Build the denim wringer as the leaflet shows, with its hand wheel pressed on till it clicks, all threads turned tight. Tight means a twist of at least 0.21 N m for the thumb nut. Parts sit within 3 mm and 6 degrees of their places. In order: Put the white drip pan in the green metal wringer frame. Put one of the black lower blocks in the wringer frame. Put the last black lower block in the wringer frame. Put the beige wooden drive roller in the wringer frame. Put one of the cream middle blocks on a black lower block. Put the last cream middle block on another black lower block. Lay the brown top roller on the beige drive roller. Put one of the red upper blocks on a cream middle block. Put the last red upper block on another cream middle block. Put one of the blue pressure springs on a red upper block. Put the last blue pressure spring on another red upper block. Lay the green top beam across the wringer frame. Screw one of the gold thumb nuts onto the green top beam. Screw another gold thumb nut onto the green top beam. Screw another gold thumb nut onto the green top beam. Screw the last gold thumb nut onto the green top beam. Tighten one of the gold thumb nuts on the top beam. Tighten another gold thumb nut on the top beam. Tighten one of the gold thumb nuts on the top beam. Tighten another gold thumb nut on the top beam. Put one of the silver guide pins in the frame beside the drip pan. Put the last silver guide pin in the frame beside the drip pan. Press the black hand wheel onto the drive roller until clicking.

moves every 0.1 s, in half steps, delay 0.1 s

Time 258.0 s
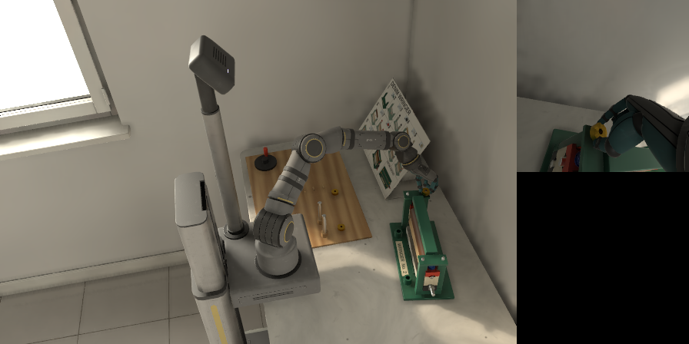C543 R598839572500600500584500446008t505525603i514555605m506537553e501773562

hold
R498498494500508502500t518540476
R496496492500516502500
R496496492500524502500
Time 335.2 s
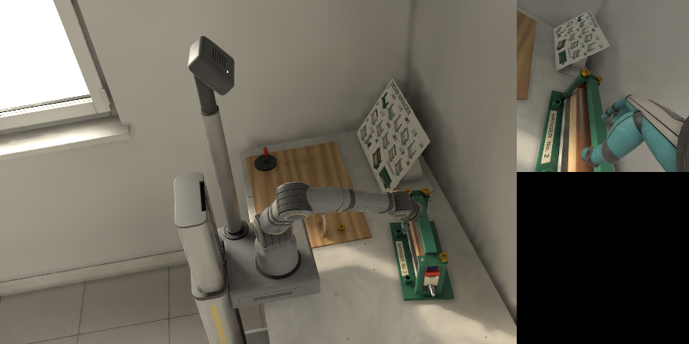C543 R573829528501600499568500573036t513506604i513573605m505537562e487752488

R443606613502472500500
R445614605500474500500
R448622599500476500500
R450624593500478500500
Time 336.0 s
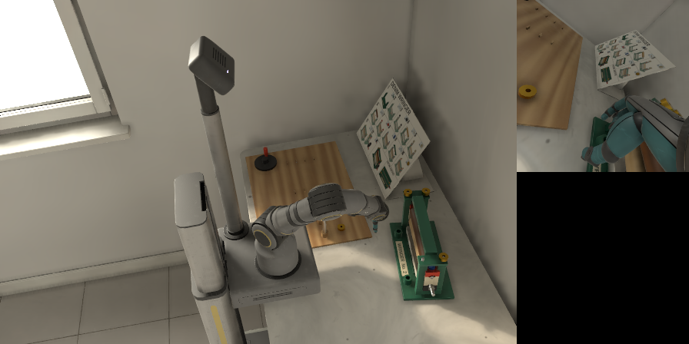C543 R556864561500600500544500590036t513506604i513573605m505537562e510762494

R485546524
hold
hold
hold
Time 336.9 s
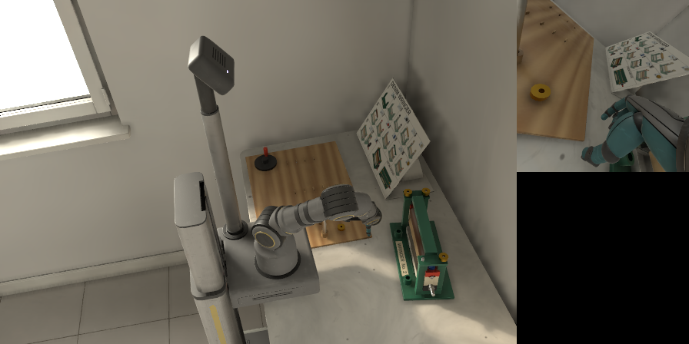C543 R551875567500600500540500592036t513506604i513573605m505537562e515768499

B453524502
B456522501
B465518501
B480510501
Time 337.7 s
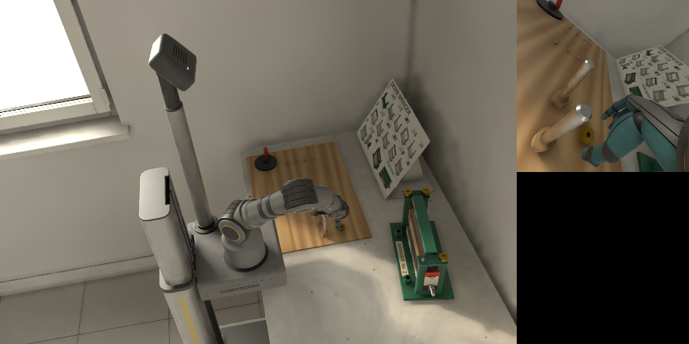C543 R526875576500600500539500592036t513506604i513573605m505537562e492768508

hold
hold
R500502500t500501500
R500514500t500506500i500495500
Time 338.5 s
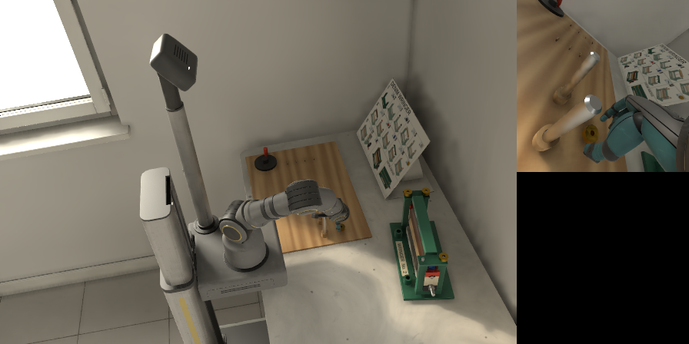C543 R526878577500600500539500592028t513512604i513568605m505537562e494770508

R500524500t500504500i500495500
R500516500t500504500i500495500
Rt500503500i500494500
Rt500503500i500495500
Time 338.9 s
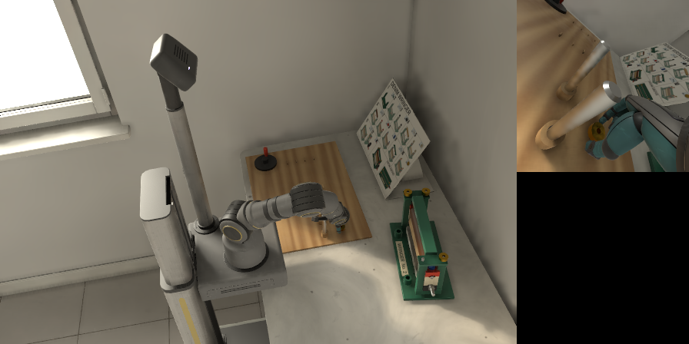C543 R526882577500600500538500592020t513516604i513562605m505537562e496773509

Rt500503500i500494500
Rt500503500i500494500
Rt500504500i500494500
Rt500499500i500498499
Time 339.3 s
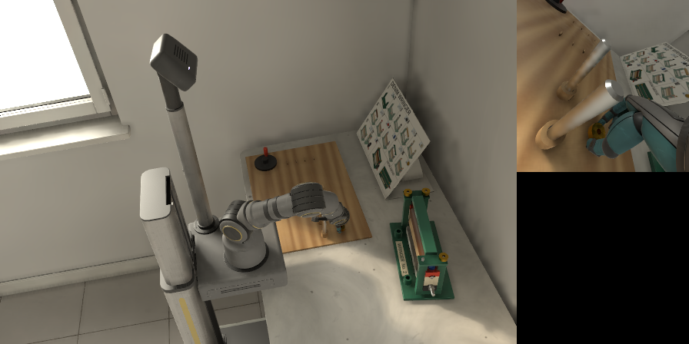C543 R526882577500600500538500592015t513519604i513556606m505537562e496774509

Rt500504499i501495498
Rt500508498i501492497m500500497
Rt500512497i501490497
hold
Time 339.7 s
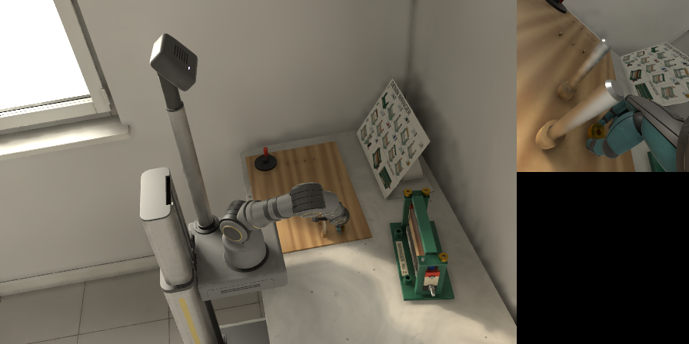C543 R526882577500600500538500592014t513519604i513554605m505537561e496774509

R500496500t501511498m500500497
R500486498t501510498
R500470498m500500497
R508456488502502500500
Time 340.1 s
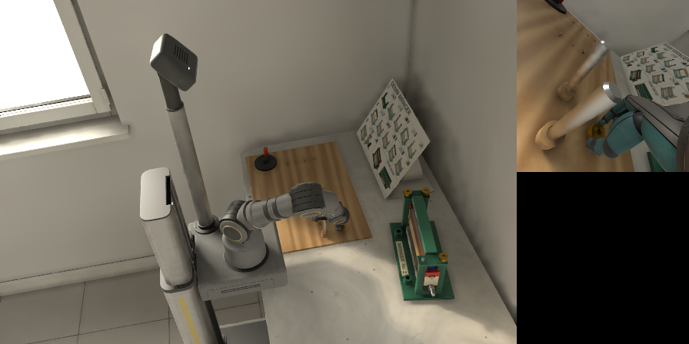C543 R526882577500600500538500592013t513520604i513554605m505537558e496773509

R519448469m500500498
R536442441502504500500
R553432414500506502500m500500498
R565420394500514500500
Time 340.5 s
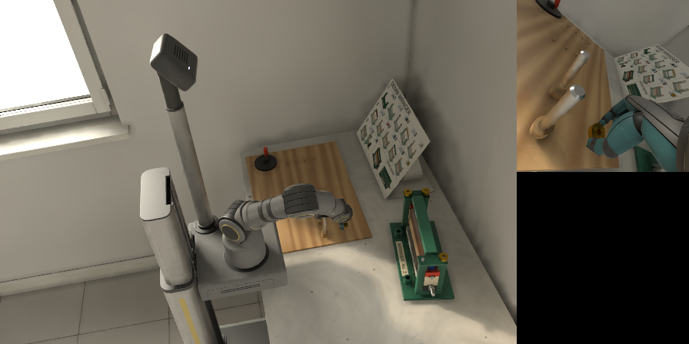C543 R529873571500600501540499592013t513520604i513554605m505537555e491769504

R574412384500522500500m500500498
R578410382500530500500
R580410382500534500500
R582408384500538500500
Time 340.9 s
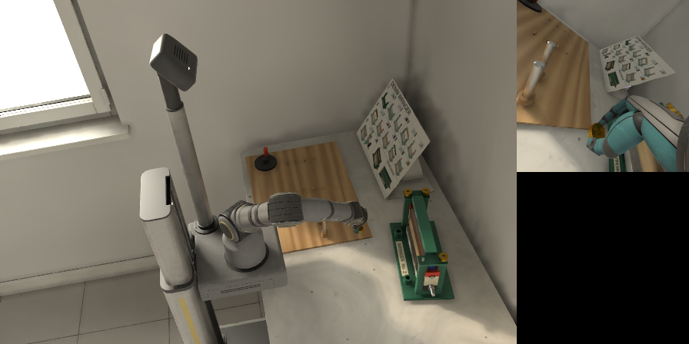C543 R541860553500600501551499586013t513520604i513554605m506537553e481765494

R584408384500542500500
R586410385500546500500
R588412385500548500500
R590418383500550500500
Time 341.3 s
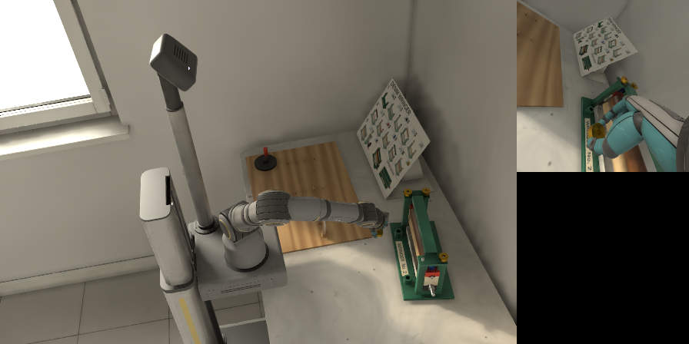C543 R554845535500600501569499572013t513520604i513554605m506537553e473761492

R592424379500552500500
R592438379500550500500
R590454381498548500500
R581478396498536500500
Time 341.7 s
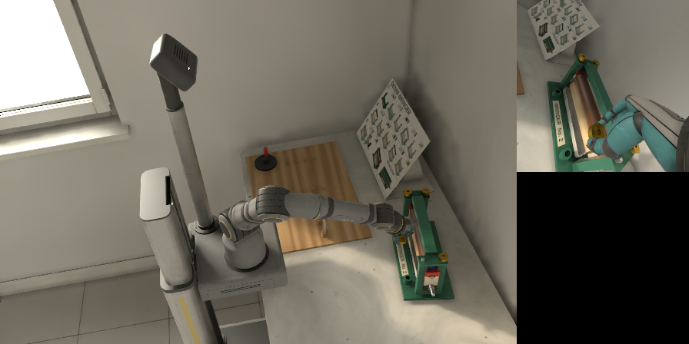C543 R568833515500600501586500550013t513520604i513554605m506537553e473759494

R566502422498522500500
R545516451
R525516477
hold
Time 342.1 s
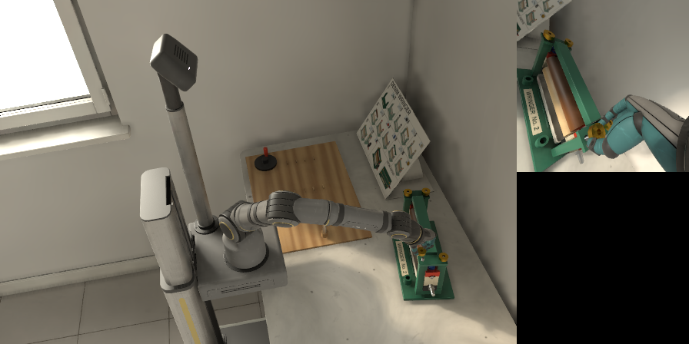C543 R579833503499600501592500539013t513520604i513554605m506537553e480765494

hold
hold
R502506500500502500500
R502512502
R502516502
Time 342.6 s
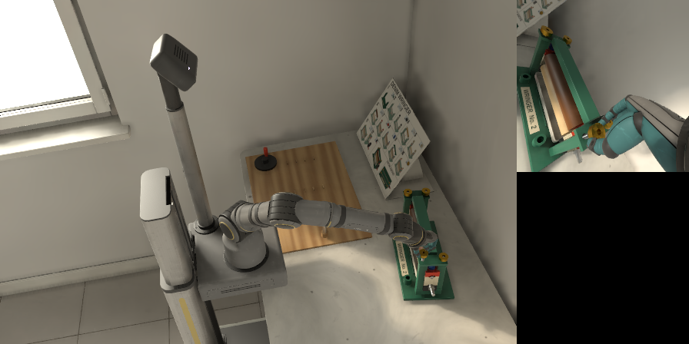C543 R579834502500600500592500539013t513520604i513554605m506537553e481766493

R502516502
R500514500
R500512500
R500512500
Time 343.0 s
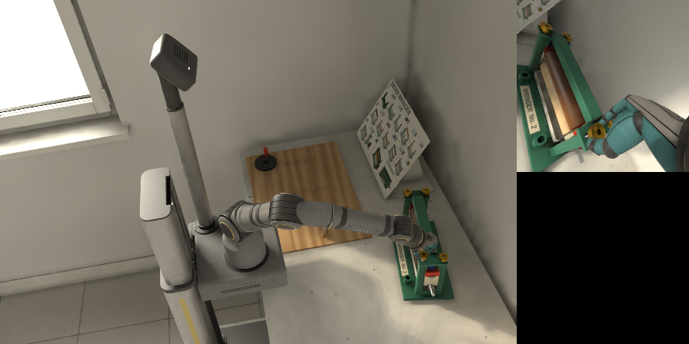C543 R580836502500600500593500538013t513520604i513554605m506537553e482767493

R500512500
hold
hold
hold
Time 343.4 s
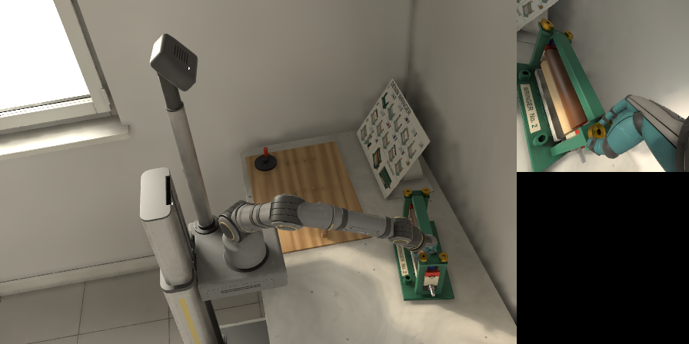C543 R580838502500600500593500538013t513520604i513554605m506537553e482767493

R498494498t500508498i501493498
R498488498498500500500t500503500i500497500
R496488494t500499500i500501500
R496490488t500498500
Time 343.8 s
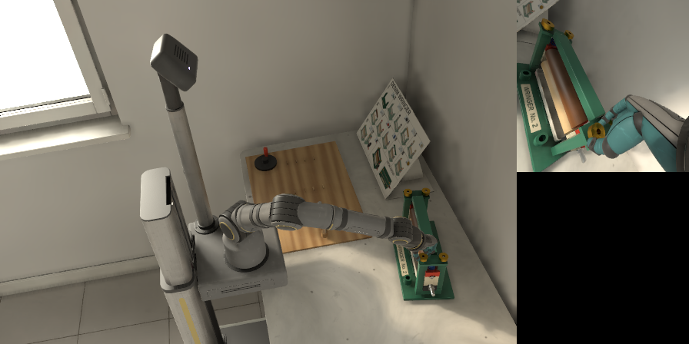C543 R579838502500600500593500538014t513520604i512556605m506537553e482767493

R495500476t500497500i500501499
R489508466t500497500i500501499
R469512463t500494500i500505499m500500501
R445512468t500494500i501507500m500499505
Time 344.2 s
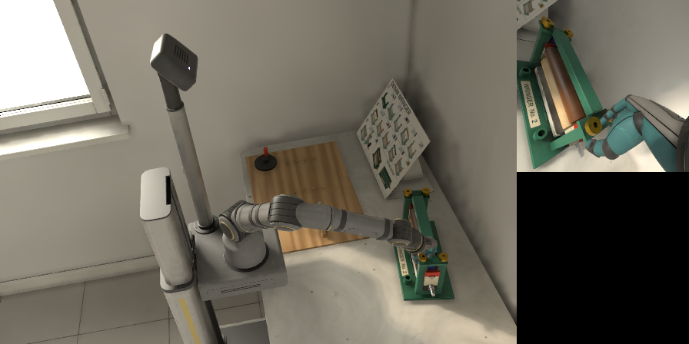C543 R578838499500600499593500538019t513517604i512560605m506537553e481767492

R436506488t500496500i501508500m500499506
R444504506m500499506
R469502531m500500504
R497502550i503497501m500501503
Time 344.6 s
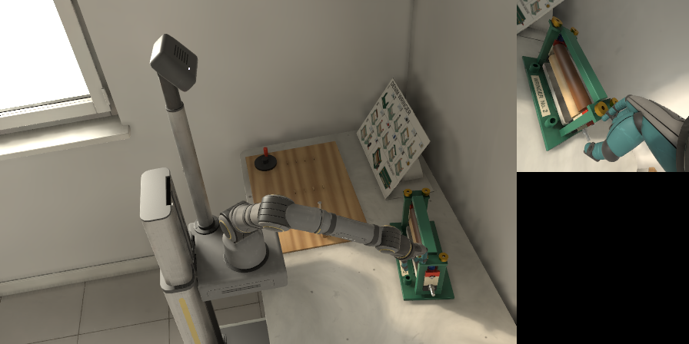C543 R570839495501600499593500537028t513512604i511570605m506536560e474763490

R528500555i503500501
R553496548
R559488520i501510501
R554484488500500500500i500514501
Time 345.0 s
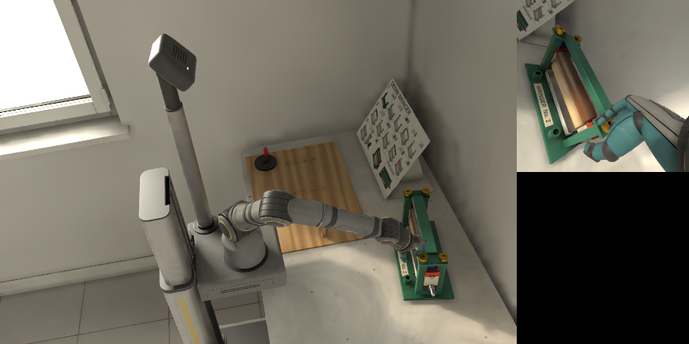C543 R573838503500600500592500538023t513512604i515559605m505537562e476762493

R533492465i500510500
R511508458i499506500
R479516461i498498500
R451514470i498496500
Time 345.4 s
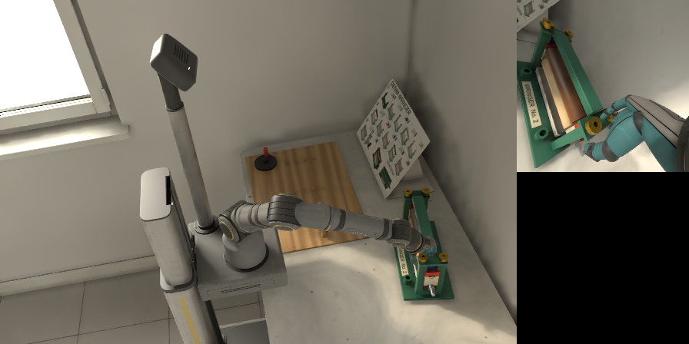C543 R578838499500600500593500538029t513512604i514571605m505537562e481766492

R440506486
R446502506i500496500
R469502531i502493500
R495502550i503493500
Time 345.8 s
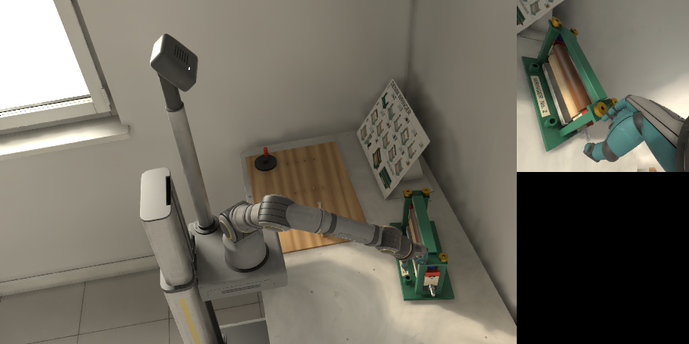C543 R570839496501600500593500537028t513512604i511568605m505537562e475763490

R528498553
R553496546
R559486520i501508501
R552482490i499514502
